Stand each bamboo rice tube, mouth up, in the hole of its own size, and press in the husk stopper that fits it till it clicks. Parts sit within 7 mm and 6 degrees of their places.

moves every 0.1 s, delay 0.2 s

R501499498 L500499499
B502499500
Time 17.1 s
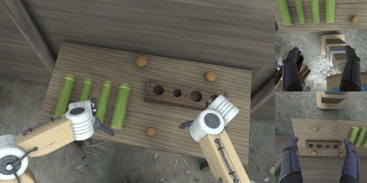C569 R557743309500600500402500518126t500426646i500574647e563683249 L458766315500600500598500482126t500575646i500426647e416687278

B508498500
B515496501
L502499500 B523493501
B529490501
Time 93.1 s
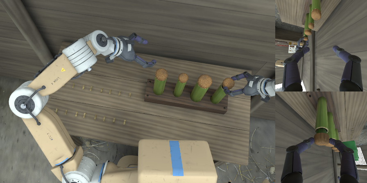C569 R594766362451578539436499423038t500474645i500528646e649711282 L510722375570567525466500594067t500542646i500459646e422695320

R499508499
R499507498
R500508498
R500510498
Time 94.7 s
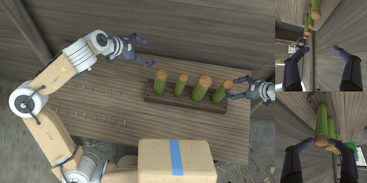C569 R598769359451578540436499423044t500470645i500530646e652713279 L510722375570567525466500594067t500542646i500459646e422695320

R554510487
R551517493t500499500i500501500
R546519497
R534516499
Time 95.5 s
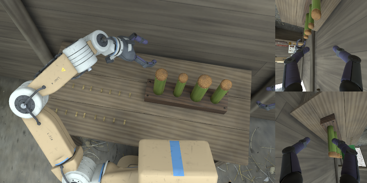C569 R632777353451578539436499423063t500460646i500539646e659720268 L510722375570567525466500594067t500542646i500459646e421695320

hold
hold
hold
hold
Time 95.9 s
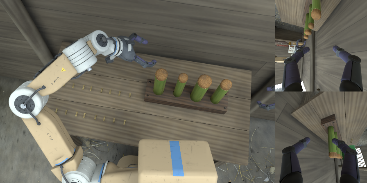C569 R632777353451578539436499423063t500460646i500539646e659720268 L510722375570567525466500594067t500542646i500459646e421695320

hold
hold
hold
hold
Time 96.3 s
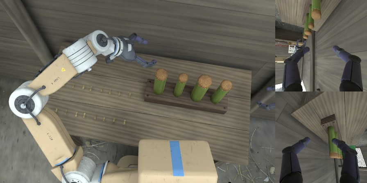C569 R632777353451578539436499423063t500460646i500539646e659720268 L510722375570567525466500594067t500542646i500459646e421695320

hold
hold
hold
hold
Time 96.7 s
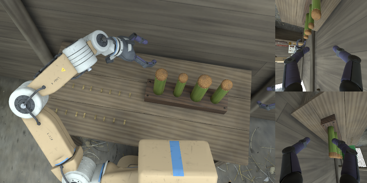C569 R632777353451578539436499423063t500460646i500539646e659720268 L510722375570567525466500594067t500542646i500459646e421695320

hold
hold
hold
hold
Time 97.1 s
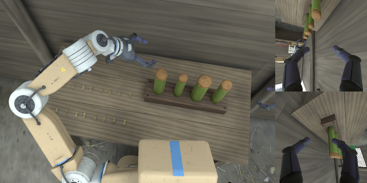C569 R632777353451578539436499423063t500460646i500539646e659720268 L510722375570567525466500594067t500542646i500459646e421695320

hold
hold
hold
hold
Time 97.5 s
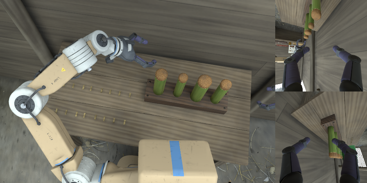C569 R632777353451578539436499423063t500460646i500539646e659720268 L510722375570567525466500594067t500542646i500459646e421695320

hold
hold
hold
hold
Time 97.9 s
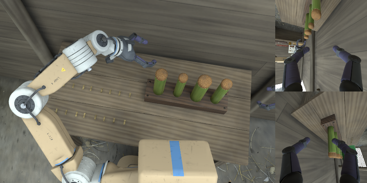C569 R632777353451578539436499423063t500460646i500539646e659720268 L510722375570567525466500594067t500542646i500459646e421695320

hold
hold
hold
hold
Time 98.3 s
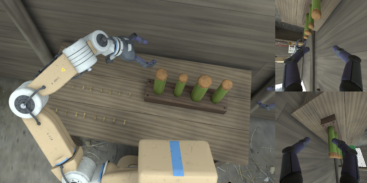C569 R632777353451578539436499423063t500460646i500539646e659720268 L510722375570567525466500594067t500542646i500459646e421695320

hold
hold
hold
hold
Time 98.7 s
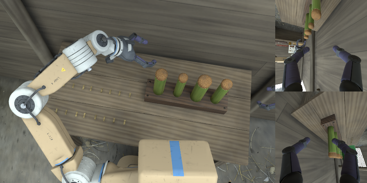C569 R632777353451578539436499423063t500460646i500539646e659720268 L510722375570567525466500594067t500542646i500459646e421695320

hold
hold
hold
hold
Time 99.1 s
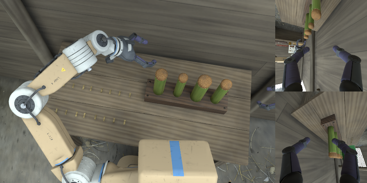C569 R632777353451578539436499423063t500460646i500539646e659720268 L510722375570567525466500594067t500542646i500459646e421695320

hold
hold
hold
hold
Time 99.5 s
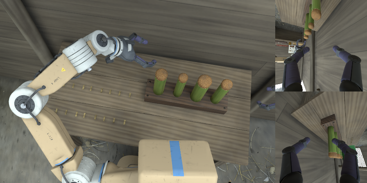C569 R632777353451578539436499423063t500460646i500539646e659720268 L510722375570567525466500594067t500542646i500459646e421695320

hold
hold
hold
hold
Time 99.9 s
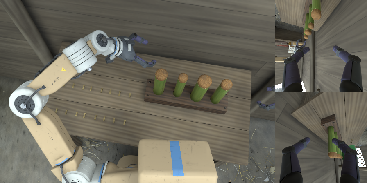C569 R632777353451578539436499423063t500460646i500539646e659720268 L510722375570567525466500594067t500542646i500459646e421695320

hold
hold
hold
hold
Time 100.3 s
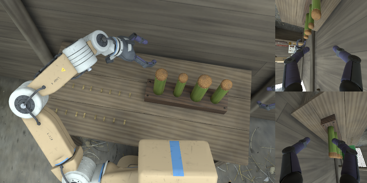C569 R632777353451578539436499423063t500460646i500539646e659720268 L510722375570567525466500594067t500542646i500459646e421695320

hold
hold
hold
hold
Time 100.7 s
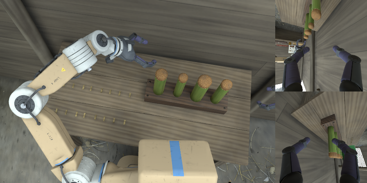C569 R632777353451578539436499423063t500460646i500539646e659720268 L510722375570567525466500594067t500542646i500459646e421695320

hold
hold
hold
hold
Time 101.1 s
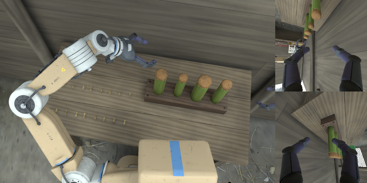C569 R632777353451578539436499423063t500460646i500539646e659720268 L510722375570567525466500594067t500542646i500459646e421695320

done
